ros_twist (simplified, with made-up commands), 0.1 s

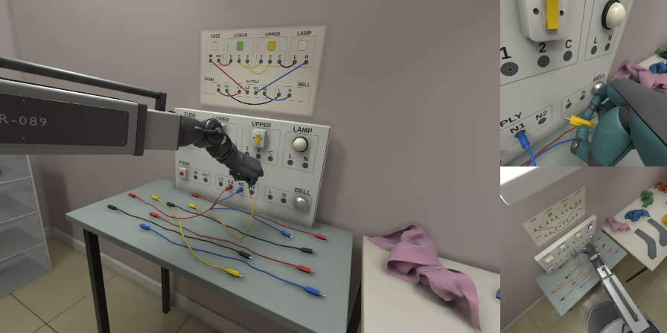R 743 30 930, 36 32 -88, 73 -68 4, 0, tips 18 36 104, 20 58 104, 7 33 70, -8 29 64, -17 31 57. Base. Camera 239 -446 1191, 70 65 -29, 70 -71 8

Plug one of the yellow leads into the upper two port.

twist: {linear: {x: 0.040, y: 0.023, z: 0.086}, angular: {x: 0.03, y: -0.06, z: -0.68}}
gripper: {position: 0.000}
thumb: {thumb_x: 0.000, thumb_y: 0.000, thumb_z: 0.000}
index: {index_x: 0.000, index_y: 0.000, index_z: 0.000}
middle: {middle_x: 0.000, middle_y: 0.000, middle_z: 0.000}
ring: {ring_x: 0.000, ring_y: 0.000, ring_z: 0.000}
little: {little_x: 0.000, little_y: 0.000, little_z: 0.000}
cmd_vel: {linear: {x: 0.000, y: 0.000}, angular: {z: 0.00}}
